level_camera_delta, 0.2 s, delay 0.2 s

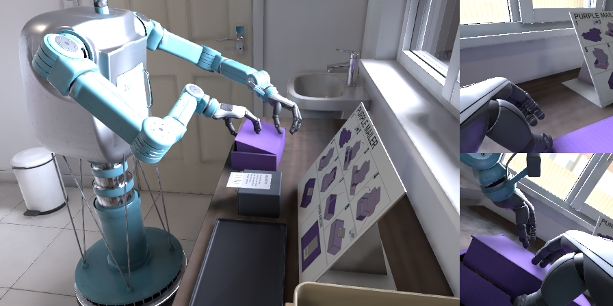R 36 496 1111, 39 90 17, 91 -35 -23, 58, tips 16 13 125, 21 82 125, 4 90 126. L 175 497 1120, -5 78 -62, -96 14 25, 24, tips 14 -26 125, 21 -65 125, 4 -65 125. Base. Camera 586, -2 46 89, 100 4 0

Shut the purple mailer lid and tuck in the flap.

R488525504494504499517t500491500i500511500m500506500 L501499500500500500498t501498500i500500500m500501500 B500500500
